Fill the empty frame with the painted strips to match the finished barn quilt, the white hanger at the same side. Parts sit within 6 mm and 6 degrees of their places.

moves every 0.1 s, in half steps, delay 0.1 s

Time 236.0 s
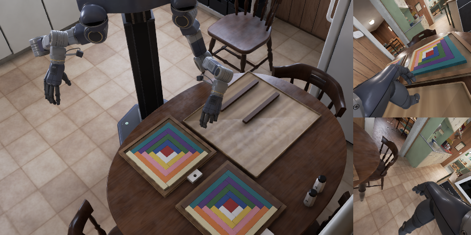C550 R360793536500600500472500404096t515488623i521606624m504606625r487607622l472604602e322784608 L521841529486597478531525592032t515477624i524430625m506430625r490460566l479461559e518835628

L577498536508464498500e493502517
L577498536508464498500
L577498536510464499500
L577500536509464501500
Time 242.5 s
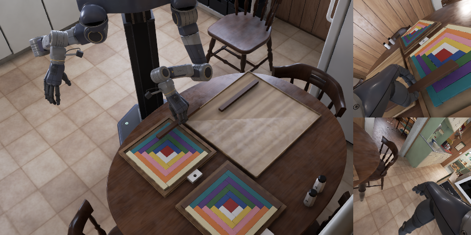C550 R360793536500600500472500404096t515488623i521606624m504606625r487607622l472604602e322784608 L480841531503600497432505573018t515470624i523437626m506436625r490457556l478458551e512827594

L397498475e444468432
L401500476
L411502479
L426506482
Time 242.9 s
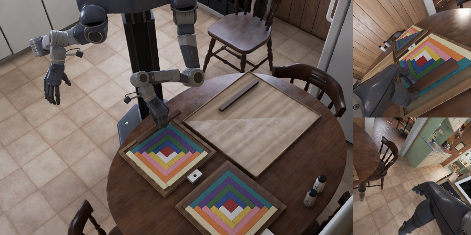C550 R360793536500600500472500404096t515488623i521606624m504606625r487607622l472604602e322784608 L458841525504600497432505573018t515470624i523437626m506436625r490457556l478458551e499821581

L442510486497500501500
L461514491
L481514497
L493510500
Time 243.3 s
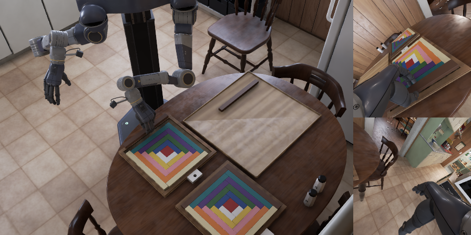C550 R360793536500600500472500404096t515488623i521606624m504606625r487607622l472604602e322784608 L446844522504600496432505573018t515470624i523437626m506436625r490457556l478458551e492818579

hold
hold
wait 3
L503498502
hold
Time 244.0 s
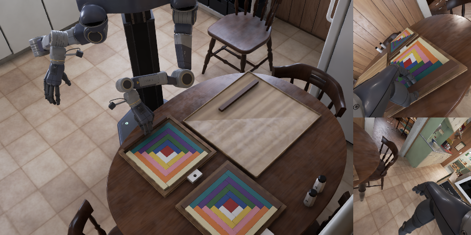C550 R360793536500600500472500404096t515488623i521606624m504606625r487607622l472604602e322784608 L446845522503600496432505573018t515470624i523437626m506436625r490457556l478458551e492818579

hold
hold
L507508500504500505500
L511518498507498507500
L511516498506498506500
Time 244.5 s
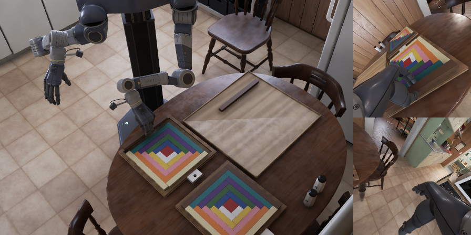C550 R360793536500600500472500404096t515488623i521606624m504606625r487607622l472604602e322784608 L447847521501600499431501573018t515470624i523437626m506436625r490457556l478458551e493819580

L506510499504500505500
L507504497
L508502496500500500500
L509500494
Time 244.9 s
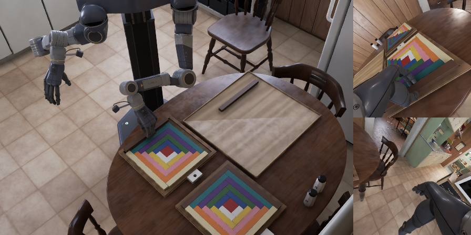C550 R360793536500600500472500404096t515488623i521606624m504606625r487607622l472604602e322784608 L448849520499600501431499572018t515470624i523437626m506436625r490457556l478458551e494820580

L508498496499500497500
L503500499492500487500
L495502504483500479500
L491502499485500483500
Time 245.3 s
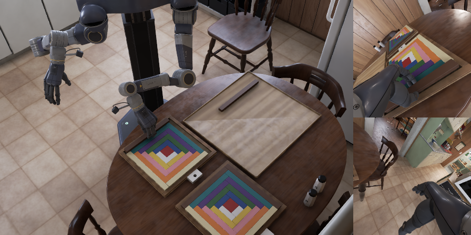C550 R360793536500600500472500404096t515488623i521606624m504606625r487607622l472604602e322784608 L448849520507600495432509572018t515471624i523438625m506437625r490457556l478458551e492819580

L490500493
L493500496493500496500
L496500502489500495500t502486496i500507498m500506498e501498498
L499502504488500497500t501495499i500502499m500502499
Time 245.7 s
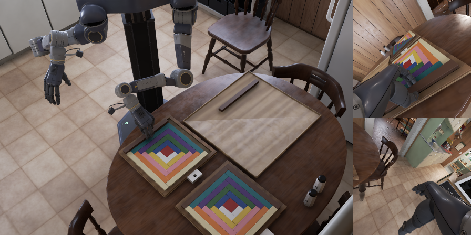C550 R360793536500600500472500404096t515488623i521606624m504606625r487607622l472604602e322784608 L447850519513599488432517571019t514471624i523438625m506437625r490457556l478458551e491819579

L499502504491500496500t500501500i500499500m500499500
Lt500502500i499498500m500498500
Lt500502500i500496500m500496500
Lt500503500i500497500
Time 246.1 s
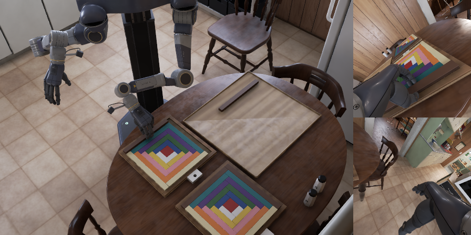C550 R360793536500600500472500404096t515488623i521606624m504606625r487607622l472604602e322784608 L447850519514598484432521570023t514473624i523435625m506435625r490457556l478458551e491819580

hold
L502498504
L501492503t501503500
L502484501t501503500i500497500m500498500r500501501l500501501
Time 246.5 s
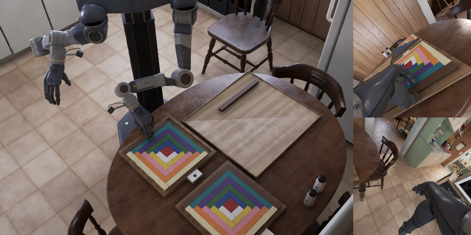C550 R360793536500600500472500404096t515488623i521606624m504606625r487607622l472604602e322784608 L447849519514598484432521571028t514476624i523433625m506433625r490457556l478458551e491819580

L505472503t501501500m500497500r501503503
L513464509i500497500r500502506l500501504
L537466520l501503505
L563474535503500502500r500500503l501501506
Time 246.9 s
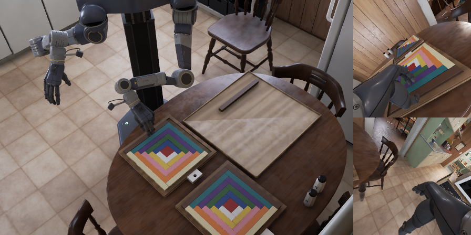C550 R360793536500600500472500404096t515488623i521606624m504606625r487607622l472604602e322784608 L450843521514598484432521571032t515477624i523430625m506430625r490460561l478460554e494819580

L585484546r500500502
L593492552502500504500r500500502l500499503e571536556
L596498554505500503500r500500502l500500502
L596500554505500503500r500500502
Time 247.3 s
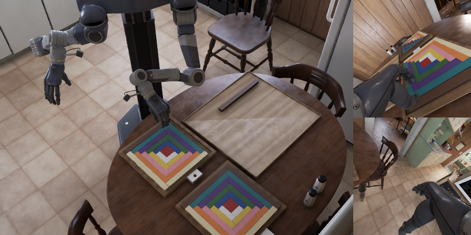C550 R360793536500600500472500404096t515488623i521606624m504606625r487607622l472604602e322784608 L470841532511599487432517571032t515477624i523430625m506430625r490460564l478460559e508827592

L595500553503500502500r500500502
L596500551503500502500e530532604
L593500552503500502500e500532617
L590500549503500502500e447532635
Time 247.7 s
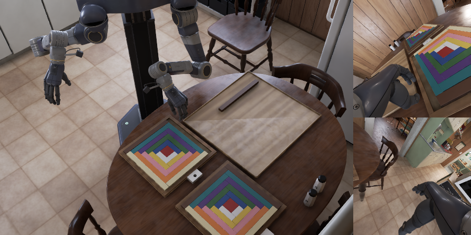C550 R360793536500600500472500404096t515488623i521606624m504606625r487607622l472604602e322784608 L490841543508599490432513572032t515477624i523430625m506430625r490460566l478461560e514835616

L583498545503500502500e392524635
L580496543e364504612
L583500545503498499500e373488580
L591504550504498501500e401480552
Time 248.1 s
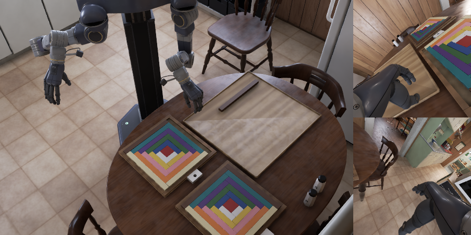C550 R360793536500600500472500404096t515488623i521606624m504606625r487607622l472604602e322784608 L507840552506599492432510573032t515477624i523429625m506430625r490460566l478461560e488837640

L597502552504500501500e427482527
L597500552503500502500e453488505
L597500552503500502500e477496487
L596500554503500502500e498504474
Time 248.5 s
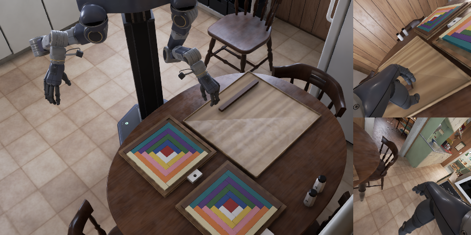C550 R360793536500600500472500404096t515488623i521606624m504606625r487607622l472604602e322784608 L528841564504600495431506572032t515477624i523429625m506430625r490460566l478461560e477834642

L596498554503500502500e516510468
L595498553505500503500e534512463
L594500550
L586504547503500502500
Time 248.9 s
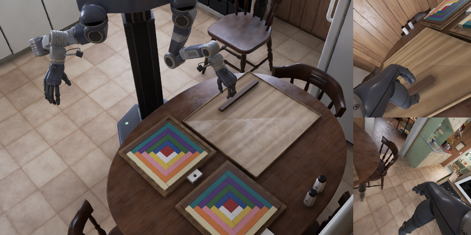C550 R360793536500600500472500404096t515488623i521606624m504606625r487607622l472604602e322784608 L549841575502600498431503573032t515477624i523429625m506430625r490460566l478461560e484836635

L573506541503500502500
L559508534
L544510524502500501500
L526512515
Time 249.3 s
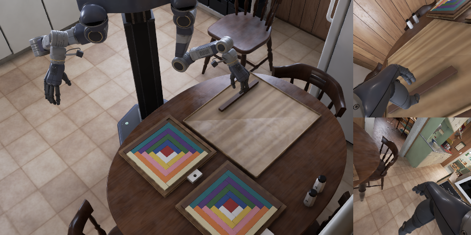C550 R361793536500600500472500404096t515488623i521606624m504606625r487607622l472604602e322784608 L562842582500600500431500573032t515477624i523429625m506430625r490460566l478461560e492838632

L512510508
L502506504
hold
hold
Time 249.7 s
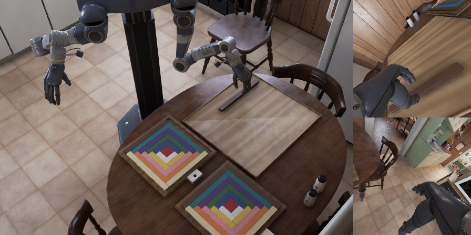C550 R360793536500600500472500404096t515488623i521606624m504606625r487607622l472604602e322784608 L563844583500600500431500573032t515477624i523429625m506430625r490460566l478461560e492838631

L499516502
L499532502
L499534502
L499528502t500497500i500504500m501504500
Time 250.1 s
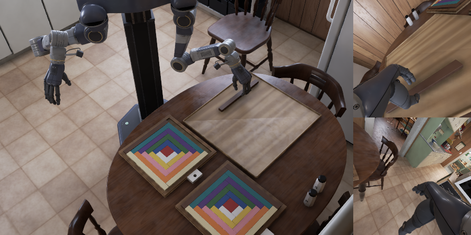C550 R360793536500600500472500404096t515488623i521606624m504606625r487607622l472604602e322784608 L563849583500600500431500573032t515477624i523429625m506430625r490460566l478461560e488837632

L501518503t500496500i501505500
L502510501i501505500m500504500
L502504501t500497500i500505500m500505500
Lt500497500i500504500
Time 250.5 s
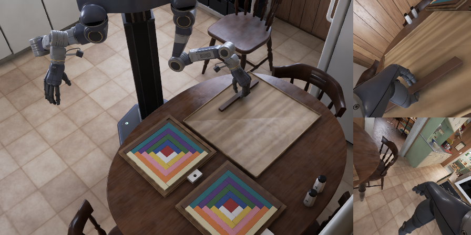C550 R360793536500600500472500404096t515488623i521606624m504606625r487607622l472604602e322784608 L563852583500600500431500573023t515473624i524435626m506435625r490460566l478461560e486837632

Lt500497500m500504500
Lt500494499i499503499m500502499
Lt501487497i499506498m499505498r500500497l501500497
Lt502480494i498509497m499507497
L499502502t502482494m499508497r500500497
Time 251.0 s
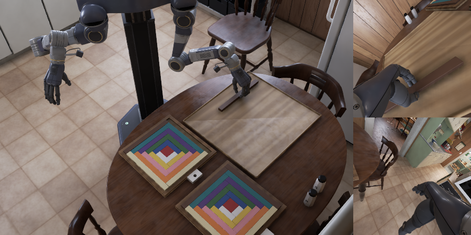C550 R360793536500600500472500404096t515488623i521606624m504606625r487607622l472604602e322784608 L563852583500600500431500573019t515471624i524437625m506437625r490460563l479461557e486837632

Lt502481494i499511497m500510496r500500497l501500498
Ll501499498
Lr500500497l500500498
Lr500499497l500500498
hold
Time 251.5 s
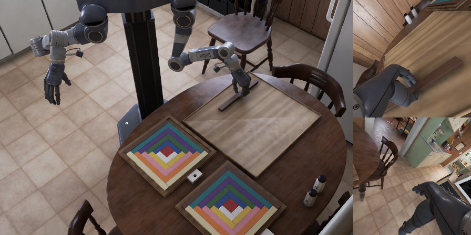C550 R360793536500600500472500404096t515488623i521606624m504606625r487607622l472604602e322784608 L563852583500600500431500573018t515471624i524437626m506437625r490460560l479460555e485837632

L501496503t501482495m499509497r500499498l500499498
L501486503
L496470495500504500500t501483495i498510497m499508497r500499498l500499498
L487454487500510500500t502483495i498509497
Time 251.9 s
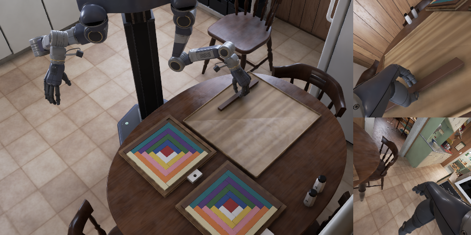C550 R360793536500600500472500404096t515488623i521606624m504606625r487607622l472604602e322784608 L563850583500600500431500573019t515471624i524438626m506437625r490459558l478459552e488837632

L473452475500520500500t502484495i498508497m500507497r500499499l500499499
L458466463500530500500t502485495r499499499
L449482454497536501500t502485496i499508498r499498499
L445492452497538501500t501484495
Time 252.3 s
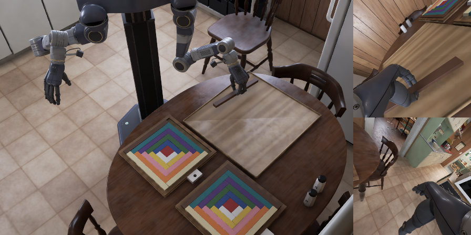C550 R360793536500600500472500404096t515488623i521606624m504606625r487607622l472604602e322784608 L555842576500600500445500584019t515471624i523438625m506438625r490458556l478458551e493838632

L444496451497538501500t501482495i499509498m500508497
L445498452497538501500i499509497
L445500452499538502500t502484495m499507497
L446500450499538502500t502485496i499508497m499507497
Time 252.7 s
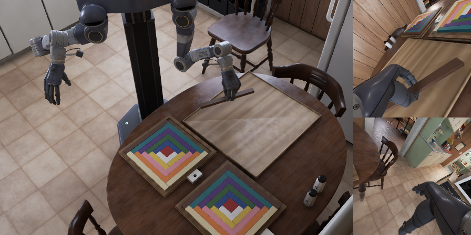C550 R360793536500600500472500404096t515488623i521606624m504606625r487607622l472604602e322784608 L543841565500600498472501596019t515471624i524438626m507437625r490457556l478458551e495838632

L446500450497538501500t502486496
L445498452497538501500m500506497
L445500452497538501500t501485496
L445500452497536501500t501484495m500507497
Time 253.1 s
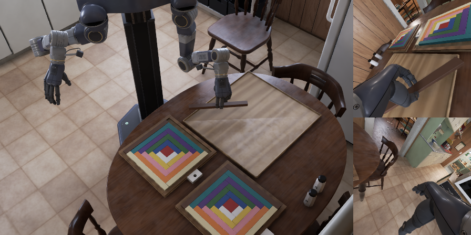C550 R360793536500600500472500404096t515488623i521606624m504606625r487607622l472604602e322784608 L531841554499600498501502600019t515471624i524438625m506437625r490457556l478458551e502838630

L445498452497536501500t501483495
L445498452497538501500t502483495e549494477
L446500450497538501500i498509497m499508497e551490474
L448500452499538502500
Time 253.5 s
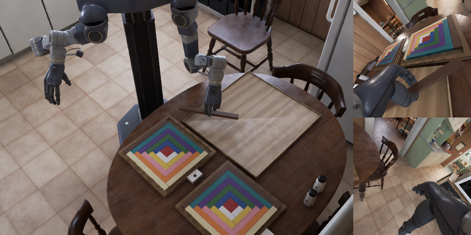C550 R360793536500600500472500404096t515488623i521606624m504606625r487607622l472604602e322784608 L519841543499600497529503596019t515471624i524438625m507437625r490457556l478458551e511836625

L445498452499538502500
L445498452497538501500
L447500453497536501500
L452504456497532501500
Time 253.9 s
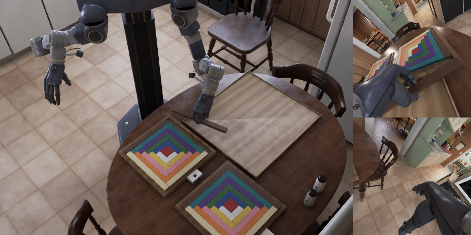C550 R360793536500600500472500404096t515488623i521606624m504606625r487607622l472604602e322784608 L507841531497600497555504583019t515471624i524438625m506438625r490457556l478458551e521832615

L459506464497528501500
L467508471497524501500
L477512480497516501500
L488514490499508502500
